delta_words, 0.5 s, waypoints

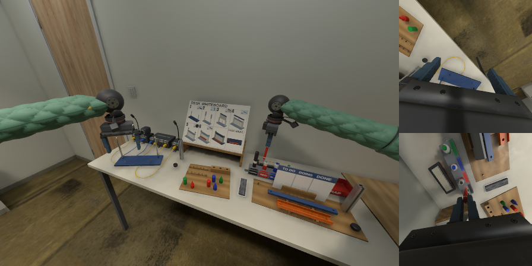R 366 358 611, 0 100 0, -53 0 -85, 11. L -334 318 502, 0 100 0, -97 0 -23, 110. Base. Camera 580, 0 44 90, 100 0 0

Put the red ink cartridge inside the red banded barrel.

R right 18 down 8 away 6 tipaway 0 close 2 L left 1 down 1 tipaway 0 B500500500
